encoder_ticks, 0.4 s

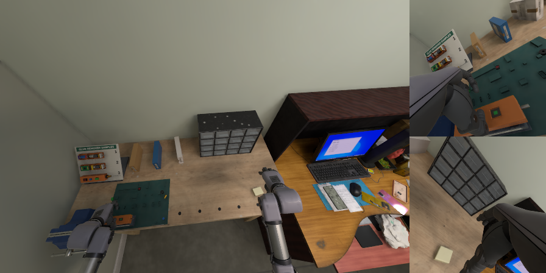R joints -6 6 121 -7 -73 0, 444 -337 1107, 8 -22 -97, 100 -2 9, 96, tips 15 -12 123, 26 105 124, 5 106 125, -16 106 122, -40 102 103. L joints -16 29 100 14 -50 25, 398 452 977, -2 1 -100, -97 -24 2, 21, tips 16 -22 109, 23 -72 109, 5 -44 74, -11 -40 66, -27 -38 59. Torso joints 697. Base. Camera 235 -7 1804, 61 -6 -79, -9 -100 0
1977,2116,3424,1964,1220,2048,96,15,-12,123,26,105,124,5,106,125,-16,106,122,-40,102,103,1868,2383,3185,2202,1484,2330,21,16,-22,109,23,-72,109,5,-44,74,-11,-40,66,-27,-38,59,697,0,0,2048

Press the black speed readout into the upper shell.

1978,2117,3423,1965,1220,2049,96,15,-12,123,26,105,124,5,106,125,-16,106,122,-40,102,103,2126,2246,2940,2203,1442,2098,18,16,-23,108,23,-68,109,5,-44,75,-11,-40,67,-27,-38,60,698,0,0,2048
